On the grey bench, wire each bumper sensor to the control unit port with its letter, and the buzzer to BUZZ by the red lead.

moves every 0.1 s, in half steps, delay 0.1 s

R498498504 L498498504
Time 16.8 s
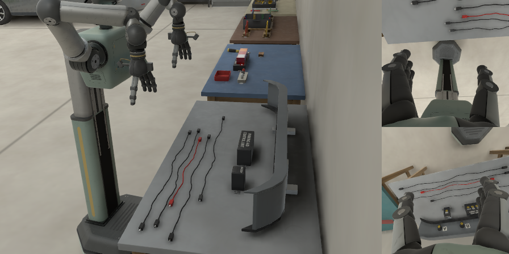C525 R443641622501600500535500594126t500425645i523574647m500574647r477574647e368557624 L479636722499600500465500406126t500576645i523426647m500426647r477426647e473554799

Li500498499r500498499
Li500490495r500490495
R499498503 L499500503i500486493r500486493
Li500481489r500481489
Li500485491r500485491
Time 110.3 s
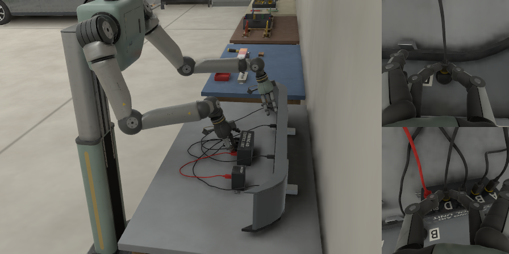C525 R534715642539592508517484597006t500489643i523603629m500513645r477603629e434660599 L594706731535593491525500597006t500511644i523423645m500487646r477413641e486648740

Lt500465476m500551457
hold
hold
R506498499t500520490m500468482 L505498498t500479489m500534481
R495498502t500502499m500496499 L494498501t500498499m500504499
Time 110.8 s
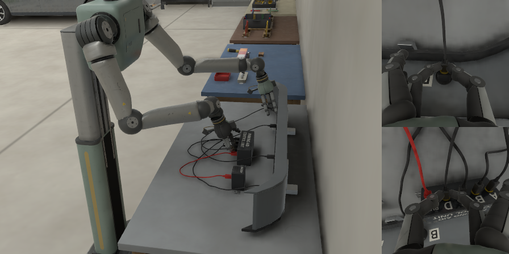C525 R534714642539592508517484597007t500489643i523603629m500513645r477603629e434660599 L594706731535593491525500597007t500511644i523423645m500487646r477413641e486649740

R492498501t500499500m500500501 L494496501t500501500m500501500
R494496501m500500499 L494494501m500500499
R492484501t500500499m500500499 L491482500t500501500
R486468502t500500499m500500499 L486468502m500501499
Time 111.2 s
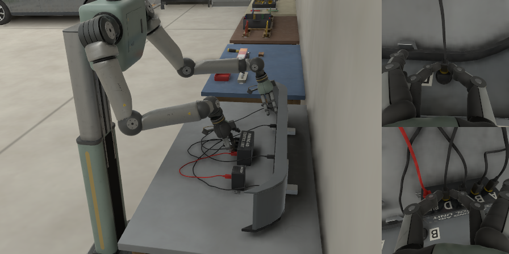C525 R534714642540592508517484597011t500486644i523603629m500515646r477603629e433660598 L593706731536593491525500597012t500513644i523423645m500484647r477413641e484650740

R474450501498504501500t500497500m500503500 L477452508t500504500i500498499m500497500r500499499
R463442497495510502500t500490501m500508501 L469444514t500509500i500488494m500493500r500492494
R454442490490522502500t500487502m500511501 L463444525t500512500i500486492m500490500r500489492
R448450482486532504500t500485501m500513500 L458448538t500514501i500483490m500489500r500489492
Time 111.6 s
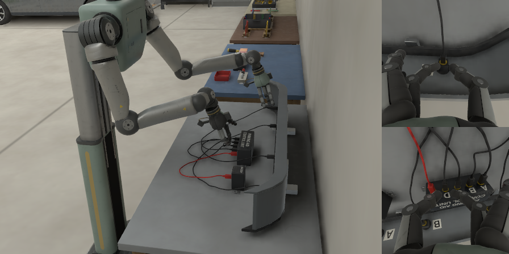C525 R528703641539592504523486596020t500481644i523603629m500519646r477603629e429663605 L589695734536593490525500597020t500518644i523416642m500481646r477409638e481652737

R451458478487534506500t500489501m500509500 L459456540t500512501i500486491m500490501r500492494
R458468479487530506500 L466466537501500502500i500490493m500494500r500495496
R467478484489524505500 L474474529i500495496
R477484488493516503500t500498500 L482482519r500498498
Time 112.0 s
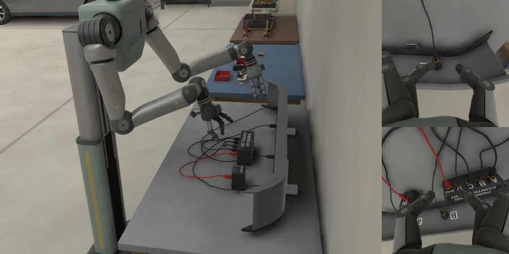C525 R517695636534593485546498589043t500469645i523603629m500530646r477603629e423665610 L581686743536593490525501597043t500531645i523399631m500470647r477399630e478654731

R487490495496508502500 L489490509
Li500499499
hold
hold
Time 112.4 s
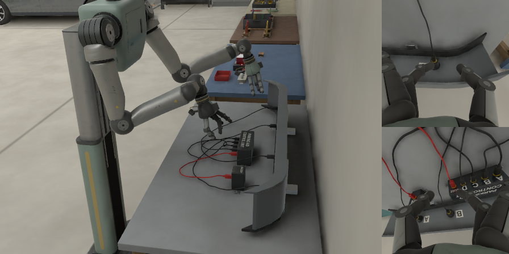C525 R516693636533593482550499587044t500468645i523603629m500530646r477603629e422665611 L580685744536593490525500597044t500532645i523399630m500470646r477398629e478654730

hold
Li500498498
hold
hold
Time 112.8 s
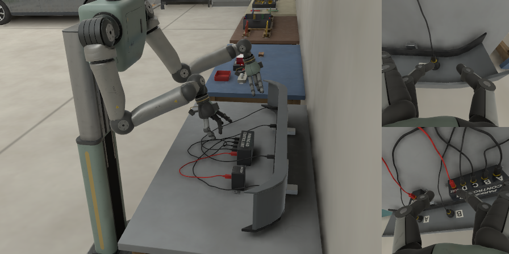C525 R516693636533593482549499587044t500468645i523603629m500530646r477603629e422665611 L580685744535593490525500597044t500532645i523399631m500470646r477398629e478654730

hold
hold
hold
hold
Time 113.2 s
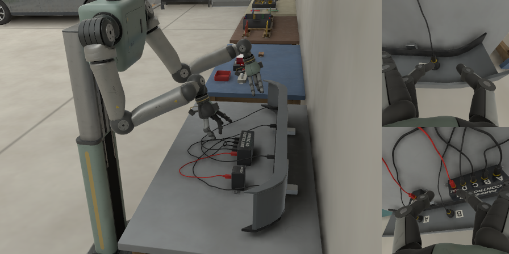C525 R516693636533593482549499587044t500468645i523603629m500530646r477603629e422665611 L580685744535593490525500597044t500532645i523399631m500470646r477398629e478654730

done
